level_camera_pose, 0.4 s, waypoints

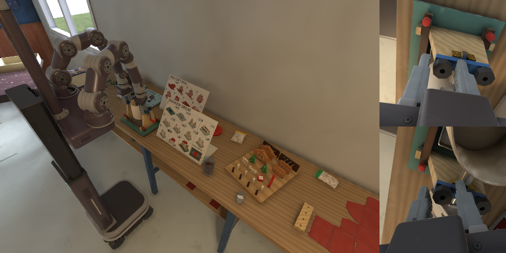R -324 815 1109, 0 100 0, 18 0 98, 33. L -468 817 1234, 0 100 -1, 63 1 78, 33. Base. Camera 993, 0 65 76, 100 0 0
R419704527500600500518500598033 L383704558500600499563501578033 B500500500

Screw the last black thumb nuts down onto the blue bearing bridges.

R419704527500600500431500572033 L383704559501600499473501596033 B501500500
